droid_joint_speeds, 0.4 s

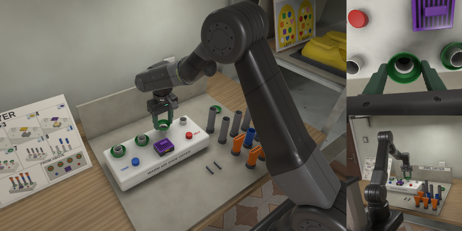R joints -12 50 71 0 59 12, 642 58 131, 0 0 -100, 0 100 0, 56. Torso joints 506. Base. Camera 44 415 743, 64 -43 -63, -56 -83 0

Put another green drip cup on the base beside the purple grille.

[0.00, 0.02, 0.00, 0.00, -0.02, 0.00, 0.54, 0.000, 0.000, 0.000, 0.000]
